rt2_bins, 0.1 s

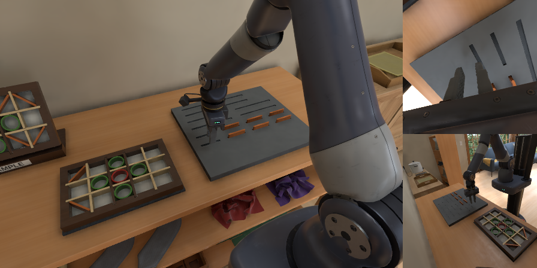R 506 43 72, 0 0 -100, 98 -21 0, 22. Base. Camera 6 302 605, 67 -30 -68, -41 -91 0

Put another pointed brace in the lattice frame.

0 131 110 127 127 128 134 204 128 128 128
